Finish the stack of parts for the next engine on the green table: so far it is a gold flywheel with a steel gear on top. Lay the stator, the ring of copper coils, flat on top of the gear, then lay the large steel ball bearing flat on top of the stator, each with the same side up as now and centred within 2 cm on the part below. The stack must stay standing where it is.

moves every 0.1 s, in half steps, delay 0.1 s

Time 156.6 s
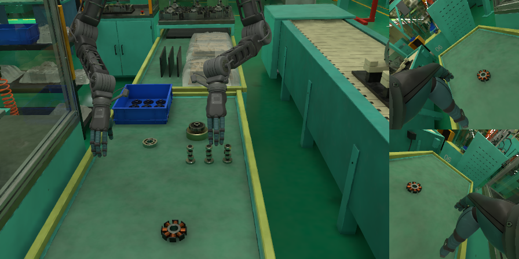C528 R417663529501600501495501400096t515488623i521606624m504606625r487607622e381585631 L512646516500600500504500600096t515512623i521394624m504394625r487393622e561589618

hold
B500500505
B500500517
B500500533
B500500548
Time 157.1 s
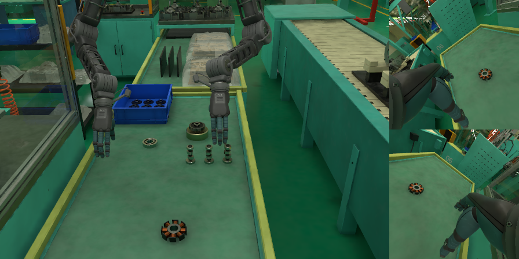C528 R423663526500600501500501400096t515488623i521606624m504606625r487607622e382585626 L518646518500600500499500600096t515512623i521394624m504394625r487393622e563589622

B500500560
B500500567
B500500569
B500500566
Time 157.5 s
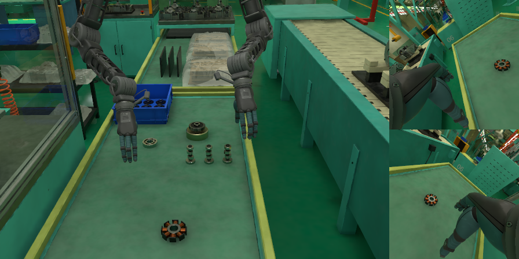C528 R449663517500600501519501402096t515488623i521606624m504606625r487607622e389585608 L544646528500600500480500598096t515512623i521394624m504394625r487393622e568589639

B500500559
B500500549
B500500535
B500500518
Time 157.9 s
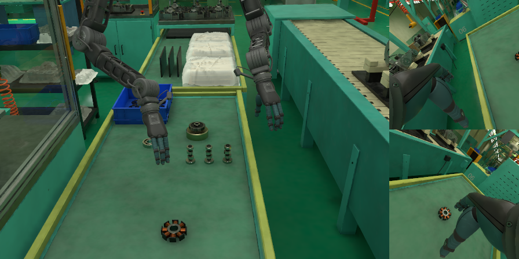C528 R470663515500600501534501406096t515488623i521606624m504606625r487607622e397585595 L562646539500600500465500594096t515512623i521394624m504394625r487393622e569589652

hold
hold
hold
hold
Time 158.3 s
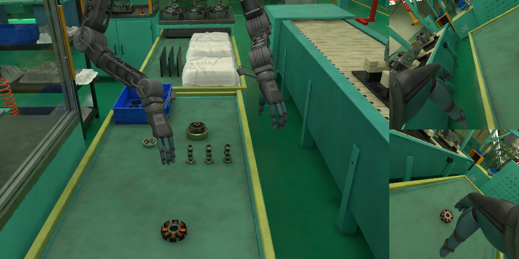C528 R471663515500600501535501406096t515488623i521606624m504606625r487607622e397585594 L563646540500600500465500594096t515512623i521394624m504394625r487393622e569589653

R501498497 L501498502
R502490484 L503482508
R505478468 L504464514
R511464447500502500500 L505444523
R513454432 L505430530
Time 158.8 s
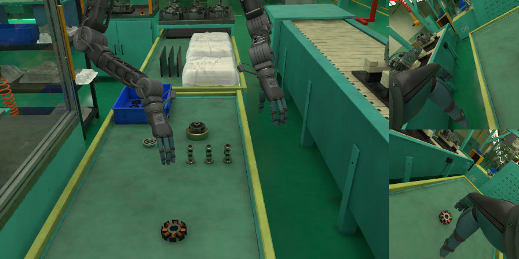C528 R472660510500600501535501406096t515488623i521606624m504606625r487607622e399584590 L564641542500600500465500594096t515512623i521394624m504394625r487393622e571588656

R514448424 L510418534
R512444420498502501500 L510412537
R514444419 L510410537
R515446421 L510412537
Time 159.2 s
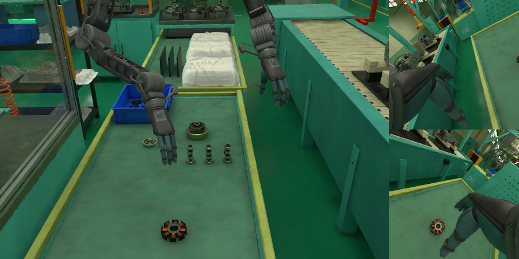C528 R475648493500600500533501406096t515488623i521606624m504606625r487607622e406580579 L566623550501600499464501593096t515512623i521394624m504394625r487393622e577586662

R513448425500502500500 L511412536
R509454434 L510412537e530484509
R509464448 L507420533e528484506
R506474462 L509432528
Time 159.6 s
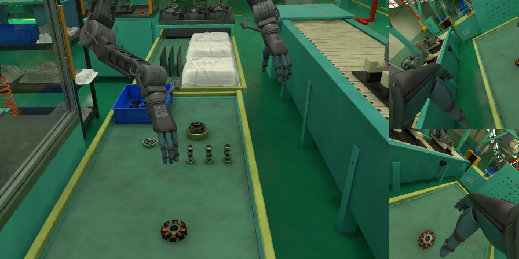C528 R477638478500600501532501405096t515488623i521606624m504606625r487607622e413575570 L568604558501600499464501593096t515512623i521394624m504394625r487393622e583583665

R504486481 L504448521
R501496494 L505462516
L503480508
hold
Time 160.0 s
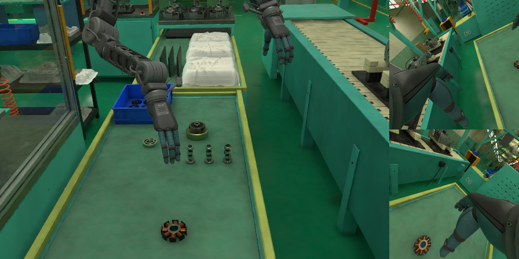C528 R478635474500600501533501405096t515488623i521606624m504606625r487607622e415573568 L569593562500600500464501593096t515512623i521394624m504394625r487393622e585582665

hold
hold
hold
R500504500 L498504501
R500512500e497510499 L500512500e500512500
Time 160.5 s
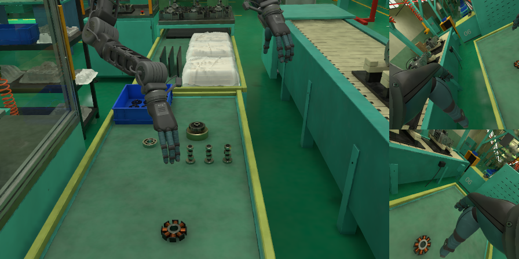C528 R478636474500600500532501405096t515488623i521606624m504606625r487607622e415573568 L569593562500600500464500593096t515512623i521394624m504394625r487393622e585582665

R500522500e496522498 L500522500e502524499
R500530500e497534499 L500530500e502532499
R500538500e498538501 L500536500e500538500
R500546500e501542502 L500546500e499542503
